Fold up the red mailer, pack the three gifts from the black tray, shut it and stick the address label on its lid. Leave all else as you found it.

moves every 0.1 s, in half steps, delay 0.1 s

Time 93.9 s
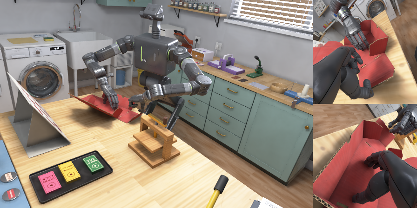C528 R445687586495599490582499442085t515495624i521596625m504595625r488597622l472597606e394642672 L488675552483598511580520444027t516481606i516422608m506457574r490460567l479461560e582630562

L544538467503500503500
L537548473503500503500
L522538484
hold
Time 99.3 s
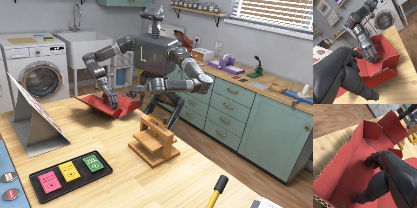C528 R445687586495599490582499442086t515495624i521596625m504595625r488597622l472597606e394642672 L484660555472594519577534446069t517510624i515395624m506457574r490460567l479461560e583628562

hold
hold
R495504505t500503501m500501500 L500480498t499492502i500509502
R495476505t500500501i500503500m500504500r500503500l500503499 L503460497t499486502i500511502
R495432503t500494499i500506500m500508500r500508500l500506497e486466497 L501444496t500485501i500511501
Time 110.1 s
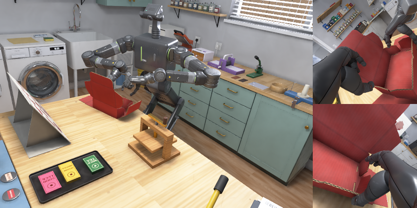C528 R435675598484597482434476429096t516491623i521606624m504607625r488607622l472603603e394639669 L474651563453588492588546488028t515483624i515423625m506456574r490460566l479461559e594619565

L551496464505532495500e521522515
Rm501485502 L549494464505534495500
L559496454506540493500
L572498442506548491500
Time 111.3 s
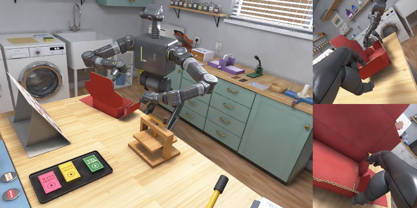C528 R434675598483597482434476429096t516492623i521606624m504607625r488607622l472603603e393639669 L500661544459586529570550450028t515483624i515423625m506456574r490460566l479461559e592628566

Rt499500500
hold
hold
Rt500501500 L496498501
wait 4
Rm500485501
hold
Rt500503501i500497501m500481501r500496500l500499501 L498500502
R500514502m500480501 L496512501502500502500
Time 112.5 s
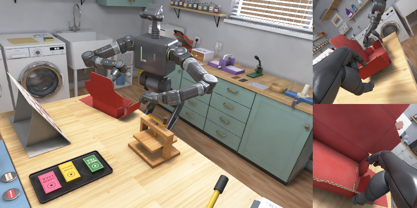C528 R434675598484597482434476429096t515492623i521606624m504607625r488607622l472603603e393639669 L499661544459587529571550450028t515483624i515423625m506456574r490460566l479461559e591628565

R498514500 L493524503505500507500
R498514502m501479501 L491534504508502510500
L491534504508502510500
L491522502
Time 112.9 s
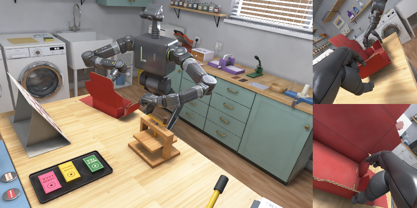C528 R434675597484597482434476429095t515493624i521603625m503604624r488603622l472602604e393639669 L498665544456584531568554451028t515483624i515423625m506456574r490460566l479461559e590631566

Rm501481502 L496508501502500502500
Rm501481502
hold
Rm500481502
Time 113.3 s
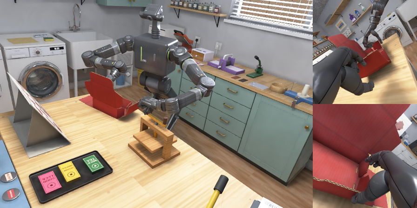C528 R434675597483597482434476429095t516493624i521603625m504603624r488603622l472602604e393638669 L498668544454582533566557452028t515483624i515423625m506456574r490460566l479461559e588634566

Rm500480502 L488502510503500505500
L465508527511500515500e484538509
L449514538518500522500e474564515
L449514538519500525500e471570520
L456510533514500520500e473560519
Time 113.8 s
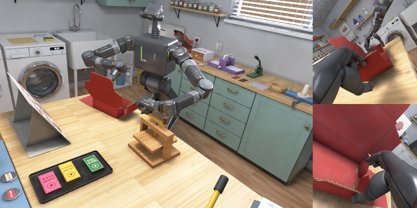C528 R434675597483597482434475429095t516493624i521603625m504603625r488603622l472602604e393638669 L492669548447576538561565455028t515483624i515424625m506456574r490460566l479461559e586640567

Rt499503500m501480502 L458502532510500512500e476546517
L460500532e479538514
L461500530i499499500e481530510
L463500529e484518507
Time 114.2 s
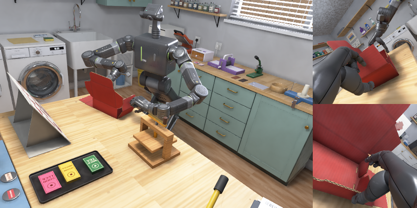C528 R434675597483597482434475429094t515493624i521603625m504603625r488603622l472602604e393638669 L484670554440567544555574460028t515483624i515424625m506456574r490460566l479461559e581650570

L463498527498500500500
L463498527495500495500
L463496529492500490500
L463496527487500483500i500500501
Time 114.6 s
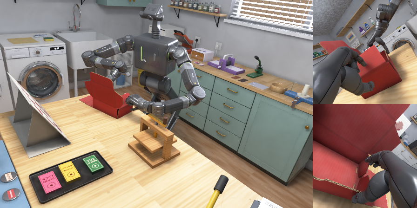C528 R434675597483597482434475429093t515494624i521603625m504602626r488603622l472602604e393638669 L477670560441568543555573460029t515483624i515423625m506456574r490460566l479461559e578652571

Rt500501500m500481501 L465496527482500478500
Rm500482501 L468500526478500471500
L475504521476500468500
L480506514474500468500e483456474
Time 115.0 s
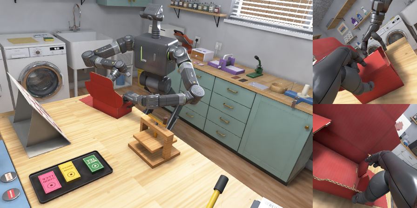C528 R434675597483597482434475429093t515494624i521603625m505602626r488603622l472602604e393638669 L470670564452580535565560453029t515483624i515423626m506456574r490460566l479461559e575648568

Rm500483501 L485508511474500468500e481456473
L490510508474500468500i501500499e477456476
L490514508475498466500
L490516506476498468500
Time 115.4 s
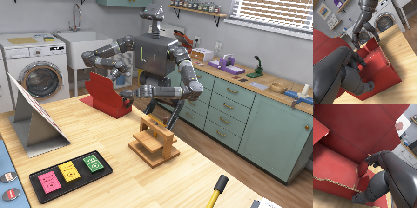C528 R434675597483597482434475429093t515494624i521603625m505602626r488603622l472602604e393638669 L468673566472594521575535445028t515483624i515423626m506456574r490460566l479461559e571640563

Rm499484501 L492518508476500468500
L495516505481500475500i500501500
hold
Rm500484501 L500504500497500495500
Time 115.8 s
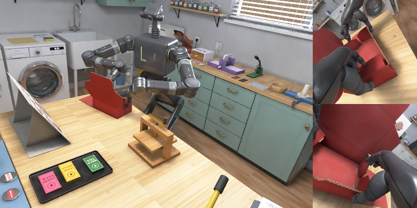C528 R434675597483597482434475429093t515494624i521603625m504602625r488603622l472602604e393638669 L467676566491599506580511442029t515483624i515423625m506456574r490460566l479461559e565634560

hold
Li500501501
hold
Lt500497500i500499500
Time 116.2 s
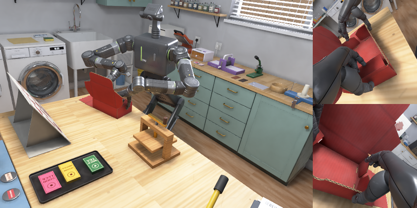C528 R434675597483597482434475429093t515494624i521603625m504602625r488603622l472602604e393638669 L468676566493600505581508441028t515483624i515423625m506456574r490460566l479461559e564634560

Rt500501500 L500504500498500498500t500495500
Rm500484501
L500504500498500498500t499500500i500501500
Lt500495499i500508499m500500499r500500499l500500499
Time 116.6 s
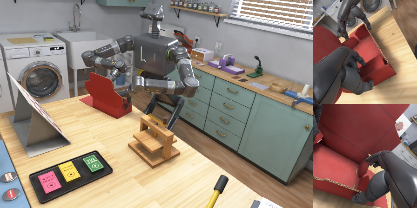C528 R434675597483597482434475429093t515494624i521603625m504602625r488603622l472602604e393638669 L468677566494600504581507441026t515480624i515423625m506456574r490460566l479461559e564634559

L500504500t500494499m500500498r500500498
Rm500485501 L502502498m500500497l500500498
Rm500485502 L503502497t501494499i501506500r500500498
L503500497
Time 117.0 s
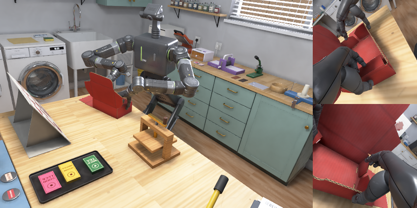C528 R434675597483597482434475429093t515494624i521603625m504602625r488603622l472602604e393638669 L468677566495600504581506441023t515479624i515425625m506456572r490460564l479461558e564634560

L502502498i501507500m500500499
L502502498
L502502498t500496500i500508499
Rt501501500 L502500498t500495500
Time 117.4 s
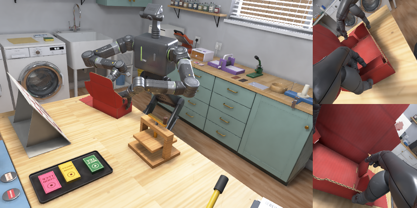C528 R434675597483597482434475429093t515494624i521603625m504603625r488603622l472602604e393638669 L468677566495600504581507441020t515476624i515427625m506456571r490460563l479461557e564634560

L502500498i501508499
L502500498t500495500
L502502498t500495499i501508498
Rt500501501
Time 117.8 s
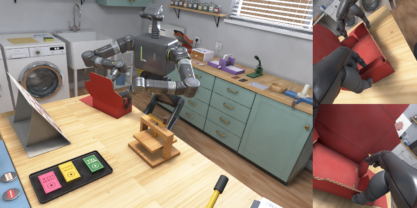C528 R434675597483597482434475429093t516495623i521603625m504603625r488603622l472602604e393638669 L469678565495600504581507441017t515474624i515429625m506456571r490460563l479461557e565634560

L502502498t500496499i500508499
Lt500495499
Rt500501500 L502502498i501508499r500499499l500499499
Lt501494499i501509498m500500499
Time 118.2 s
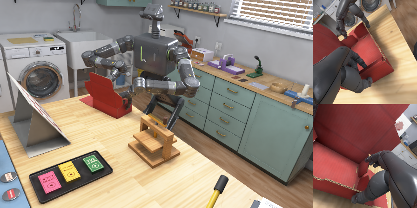C528 R434675597483597482434475429094t516494624i521603625m504603625r488603622l472602604e393638669 L469678565495600504581507441013t515472623i515431625m506456571r490460563l479461557e565634560

L500502500t501493499i501510498
Lt501493499i501511498r500500499
Lt501491498i502511497m500500499l500500499
Lt501489498i502511497
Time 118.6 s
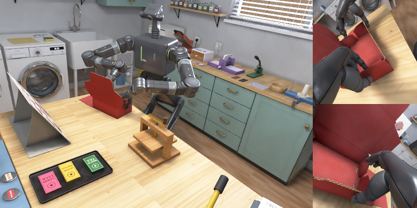C528 R434675597483597482434475429094t516494624i521603625m504603625r488603622l472602604e393638669 L470678565495600504581507441009t515470623i516435625m506457570r490459562l479460556e565634560

Lt501488497i501511497r500500499
Lt501487497i501511497m500500499
L498504502t501486496i501513496r500499499l501500499
L500516502498500500500t502484495i502515495m500499499r499499498
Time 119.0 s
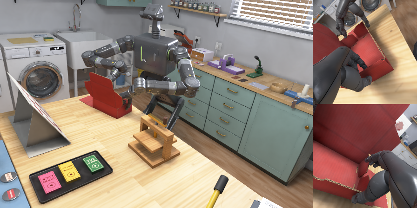C528 R434675597483597482434475429094t516494624i521603625m504603625r488603622l472602604e393638669 L470678564495600504581506442007t515468624i516437624m506457568r490459561l478460555e565634560

Rt500501500 L500526500t501483495i502516495m500499498l500500498
L500534500498500498500t502482494r500499498
Rt500500501 L500538500499500496500t502481494i503517494m500500499r500499498l500499498
Rt499497500m499484502 L502542500499500494500t502480493i503517494m500501499
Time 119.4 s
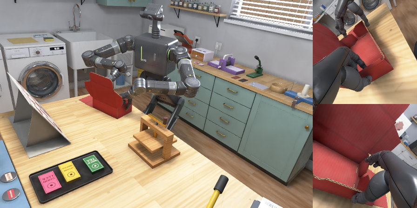C528 R434675597484597482434475429093t516495624i521603625m504603625r488603622l472602604e393638669 L470679564494600503581506441006t516468623i516439624m506455565r490458559l478460554e565635560

L502546500499500494500t502478492i503517493m500501499r500500498
Rt500498500m499483502 L502546498499500494500t502478492r500499498l500499499
L504546499
Rm500482502 L507546497501500494500t502478493i502513496m500501501
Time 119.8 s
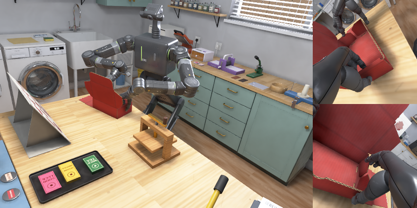C528 R434675598484597482434476429096t515492624i521603625m503604625r488603622l472602604e393638669 L469680565496600500581503441006t516469624i516443622m506453562r490457557l478459552e564635560

L507546497l500500499
Rm501501500
R499500496m500511499 L504540501i501506498
Rm500514498r500499500
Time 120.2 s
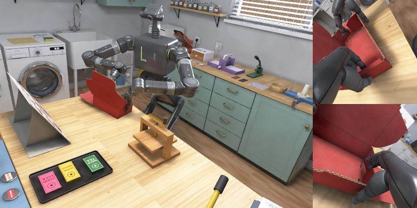C528 R434677598485598484434478428089t515491624i521603625m504587627r487604622l472602604e394639670 L470681564498600499581501441003t516470624i518450620m507454559r490457556l478458551e564635560

Rt500499500m500513498
Rm500511498r501496501
Rm499510498r502495501 L503530503t502473490i501507497
Rm498509498r502494501 L504518501508500502500t504466485i503514492
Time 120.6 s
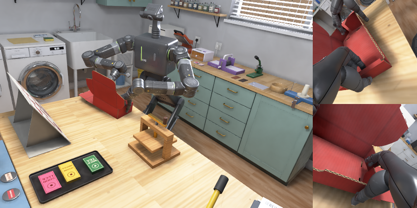C528 R434677598485598485434479428095t515491624i521603625m505599626r486607621l472602604e394639670 L470682564499600499581500441003t516470624i518451620m507454559r490457556l478458551e564635560

Rm498509498r503493501 L506504499509500506500t504465485
L504496499509500506500t504463484i504517491m500501503e512500501
Rm497508498r504491502 L504490501
L504488501i504518490
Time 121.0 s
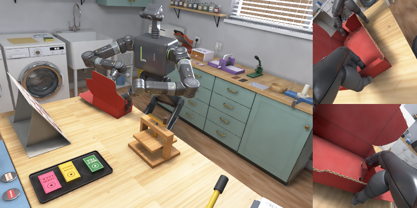C528 R434677598485598485434479428096t515491624i521603625m506602625r486608620l472602604e394639669 L470681564497600501581503441002t516469624i518451621m507453561r490457556l478458551e565635560

Rr504489503 Li504519489
Rm496508498r504488503 L502494502
Rm495508498r504488503
Rr504487503
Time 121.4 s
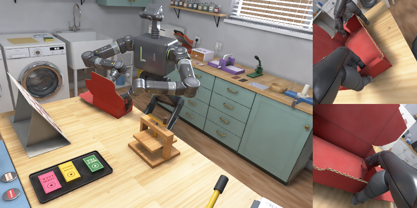C528 R434677597486598485434479428096t515491624i521603625m506602625r486607620l472602604e393639669 L471680564497600502581503441002t516469624i518451621m507453562r490457556l478458551e565634560

Rm494508498
Rr504486503
Rm494509498r504486503
Rm493510498r504486503
Rr504485503
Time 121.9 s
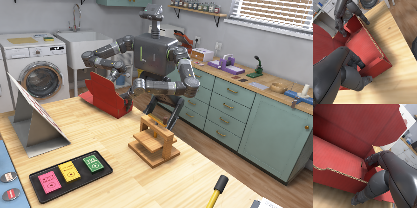C528 R434677597485598485434479428096t515491624i521603625m506601626r486605621l472602604e393639669 L470680564497600502581503441002t517469624i518451621m506453562r490457556l478458551e565634560

Rr505485503
Rm492511497 L502500500t501467486i503516491
Rr505485503 L504506501t501470488i503514493
Rr505484503 L504512499t501472489i502512494
Rm491512496 L504518499t501473489i502511494
Rt500501500 L502522498t501474490
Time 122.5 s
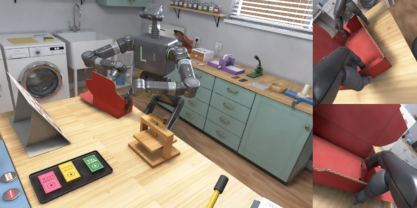C528 R434677598485598485435479427096t515491624i521603625m505600626r486605621l472602604e393639669 L471681564497600502581504441002t516469624i518450621m507453562r490457556l478458551e565634560

Rm491513496r506483502 L502526498500500498500i501510495
Rm490513496r506482502 L504530499t502474491i502509496
Rm490514496 L504532499501500496500i501507497
Rr506481502 L504536499
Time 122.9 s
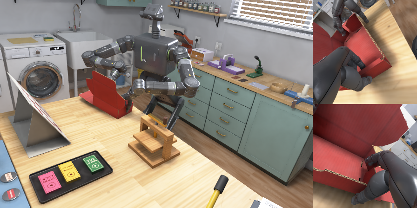C528 R434677598485598485435479427095t515492624i521603625m505600626r486605621l472602604e394639669 L470682564497600500581502441002t516469624i518451621m507454560r490457556l478458551e565634560

Rm489514496 L506536499503500497500t502475491
Rr507480502 L507536497
Rm489515496
Rm488515495
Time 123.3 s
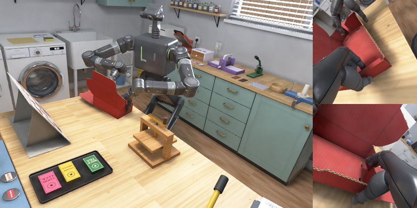C528 R435677598485598485435479427095t515492624i521603625m505601626r486605621l472602604e394639669 L470682564499600499581500441002t516469624i518451621m507454560r490457556l478458551e564634560

Rr507479502
hold
Rr507478502
R496506499m487516495 L506536499
R496512499r508478502
R496516499r508477502 L504538499
R497514497m487516494 L506540499
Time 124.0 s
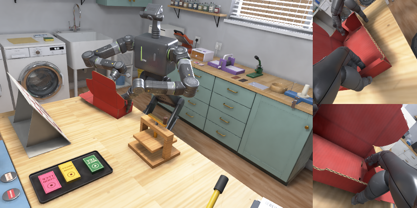C528 R435678598485598485435479427095t515492624i521603625m505601626r486605621l472602604e394639670 L470682564499600498581500441002t516470624i518451621m507454560r490457556l478458551e564634560

R497512497m486516494r508477502 L507542497i501506497
R497512497r508477502 L507546497
Rr508476502
R495508497m486517494 L509548496
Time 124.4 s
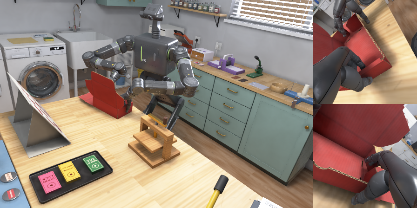C528 R435680598485598484435478427095t515492624i521603625m504601625r486605621l472602604e394640670 L470682564499600498581499441003t516471625i518452621m507454560r490457556l478458551e563634560

L509548496
hold
Rr509475502
hold
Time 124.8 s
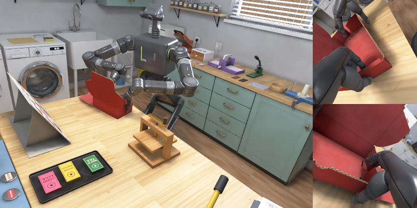C528 R435680598485598484435478427096t515492624i521603625m504602625r486604621l472602604e394640670 L469682564499600497581499441003t516471625i518452620m507454560r490457556l478458551e563634560

hold
Rm485517494 L509540496510498502500t502468488i502510495
R497508497r509474502 L509530498t502466487i502511494
R497510497m485518494 L509520498511498505500t503466486
R497512497 L507512497513498507500i502512493
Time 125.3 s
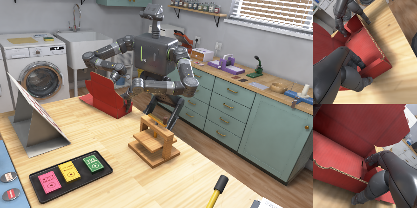C528 R435681598485598484435478427095t515492624i521603625m504601625r487604621l472602604e394641670 L469682564499600498581499441003t516471625i519452620m507454560r490457556l478458551e563634560

R497512497r509474502 L507508497514498511500
R496514499 L507506497513498513500
R498512500 L507506497513498513500
R498512502 L507506497513498513500i502511494
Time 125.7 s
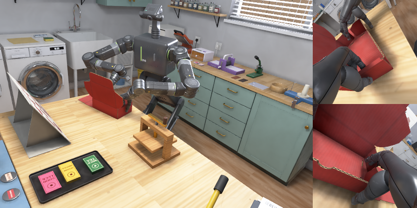C528 R434683598485598484435478427096t515492624i521603625m504602626r487604621l472602604e394642671 L469681564494600502581506442004t515472625i518453620m507452563r490457556l478458551e565635560

L507508497
R498508502m484518494 L507512497m500502500
L507512497
hold
